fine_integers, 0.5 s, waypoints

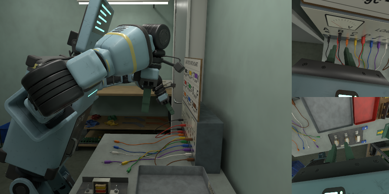R 396 -344 349, -12 1 -99, -1 -100 0, 25. L 550 257 173, 51 -8 -86, -13 -99 1, 25. Base. Camera 399 -987 508, 0 98 -19, 100 0 0
39572,-34404,34923,-31307,179,1844,2475,55024,25661,17337,29775,-1811,8237,2475,0,0,0

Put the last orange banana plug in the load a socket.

39521,-34384,34963,-31316,179,1837,2475,45773,24597,17994,24666,-13357,6759,2475,19,-42,-3
